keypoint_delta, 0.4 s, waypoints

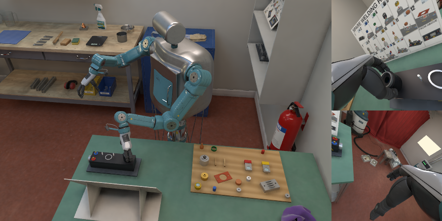R -504 1034 1439, 0 100 0, -83 0 -56, 96, tips 15 -12 123, 21 106 124, 4 106 125. L -233 1173 1030, -1 100 1, -38 -1 92, 53, tips 15 -12 124, 24 -81 125, 6 -81 125. Base. Camera 1283, -1 64 77, 100 1 0

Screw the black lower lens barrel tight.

R500500500500499500500499500 L500500502501501494503500504t500499501i500500500m500500500 B500500500
